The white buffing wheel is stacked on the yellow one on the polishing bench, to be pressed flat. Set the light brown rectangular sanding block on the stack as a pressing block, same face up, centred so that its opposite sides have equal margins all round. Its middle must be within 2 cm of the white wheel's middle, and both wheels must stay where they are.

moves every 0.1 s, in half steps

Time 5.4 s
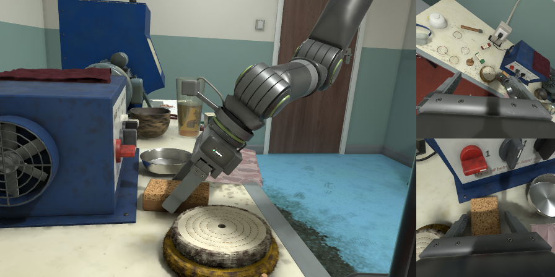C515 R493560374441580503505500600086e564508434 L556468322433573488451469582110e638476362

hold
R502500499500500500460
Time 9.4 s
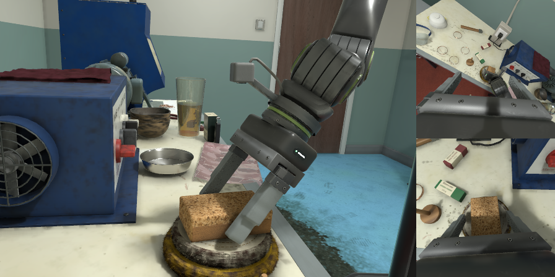C515 R510552341444581483471500596100e573505417 L556468322433573488451469582110e638476362

hold
hold
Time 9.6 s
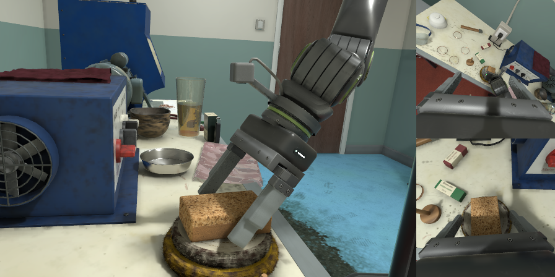C515 R510552341444581483471500596110e572505417 L556468322433573488452469582110e638476362

hold
hold
R504496501
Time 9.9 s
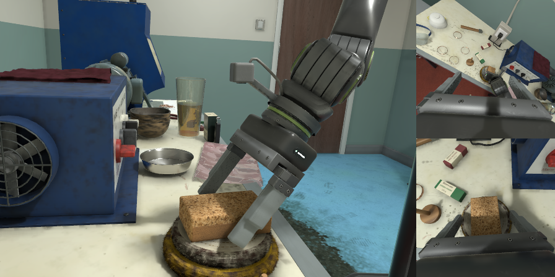C515 R510551341444581483471500596110e572505417 L556468322433573488452469582110e638476362

R507484502
R513468503
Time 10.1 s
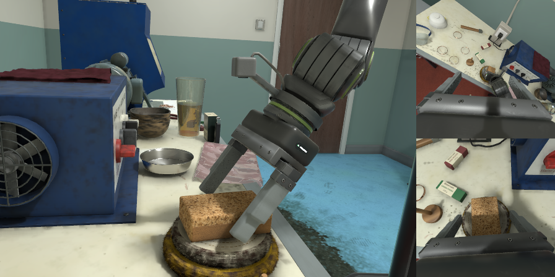C515 R510549341444581483470500596110e573505417 L556468321433573488452469582110e638476362

R524448506
R534432511
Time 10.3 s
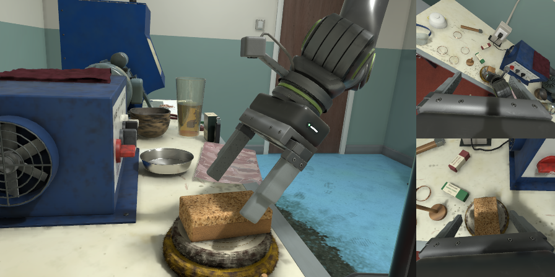C515 R513542342444581482470500596110e574506418 L556468321433573488452469582110e638476362

R541428514
R545432514
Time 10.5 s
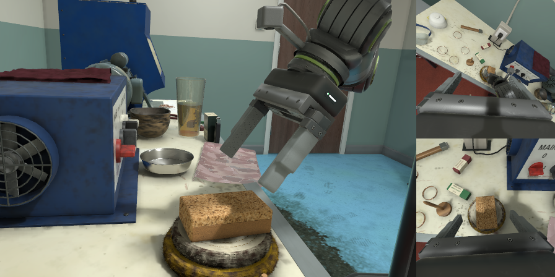C515 R517536343444581482470500595110e576507419 L556468322433573488452469582110e638476362

R539448512
R529466508
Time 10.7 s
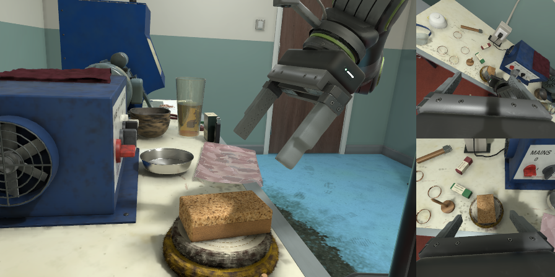C515 R522529345444581482470501596110e579508419 L556468322433573488452469582110e638476362

R518482505
hold
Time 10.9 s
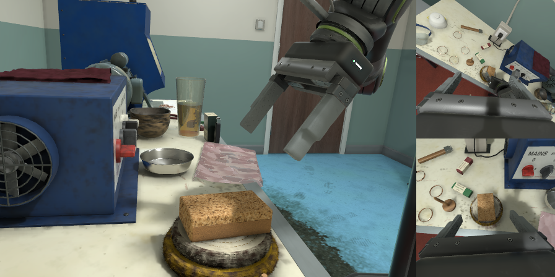C515 R523528345444581482470500596110e580508419 L556468321433573488452469582110e638476362

hold
hold
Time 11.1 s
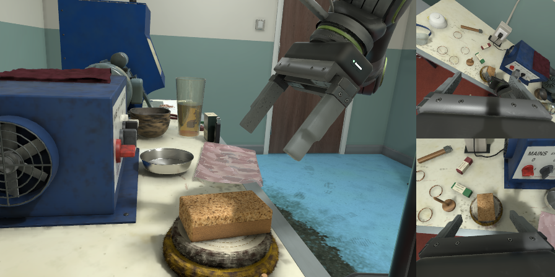C515 R523528345444581483470500596110e580508419 L556468321433573488452469582110e638476362

hold
hold
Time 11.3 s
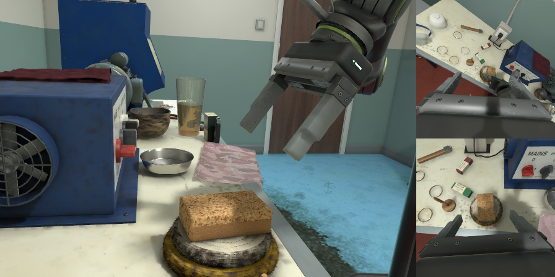C515 R523528345444581483471500596110e580508419 L556468321433573488451469582110e638476362

hold
hold
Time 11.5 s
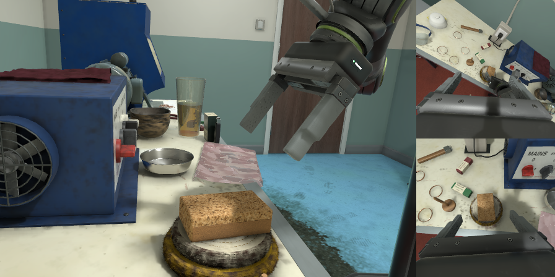C515 R523528345444581483471500596110e580508419 L556468321433573488451469582110e638476362

hold
hold
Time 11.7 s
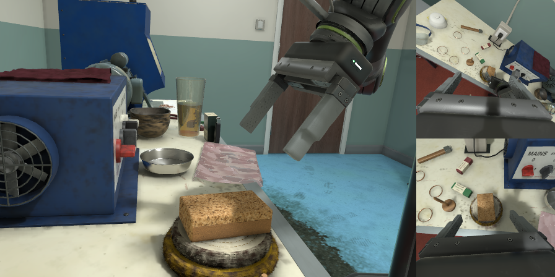C515 R523528345444581483471500596110e580508419 L556468321433573488451469582110e638476362

done
